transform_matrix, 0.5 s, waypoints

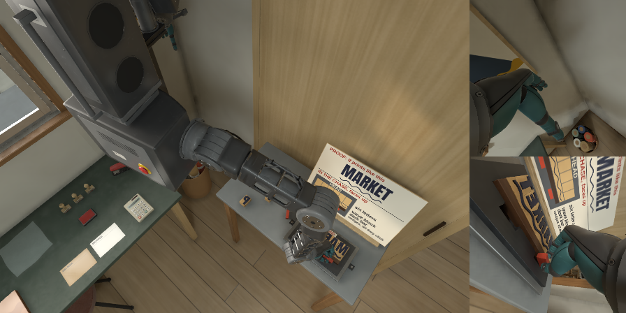R 97 -685 45, -8 -62 -78, 98 -21 7, 3, tips 15 34 124, 16 57 125, 7 45 63, -10 43 56. L 496 301 526, 1 -1 -100, -49 -87 0, 96, tips 15 12 123, 21 -106 124, 4 -106 125, -13 -107 122. Base. Camera -300 -553 1300, 44 32 -84, 50 -86 -6
right matrix: 0.203 0.976 -0.077 0.097 0.758 -0.206 -0.618 -0.685 -0.619 0.068 -0.782 0.045; gripper: 0.003; thumb: 0.015 0.034 0.124; index: 0.016 0.057 0.125; middle: 0.007 0.045 0.063; ring: -0.010 0.043 0.056
left matrix: 0.871 -0.491 0.014 0.496 -0.490 -0.871 -0.012 0.301 0.018 0.004 -1.000 0.526; gripper: 0.096; thumb: 0.015 0.012 0.123; index: 0.021 -0.106 0.124; middle: 0.004 -0.106 0.125; ring: -0.013 -0.107 0.122
base: 0.000 0.000 0.000

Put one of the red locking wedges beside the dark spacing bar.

right matrix: 0.192 0.977 -0.090 0.098 0.701 -0.200 -0.685 -0.681 -0.687 0.068 -0.723 0.044; gripper: 0.004; thumb: 0.015 0.032 0.124; index: 0.016 0.060 0.125
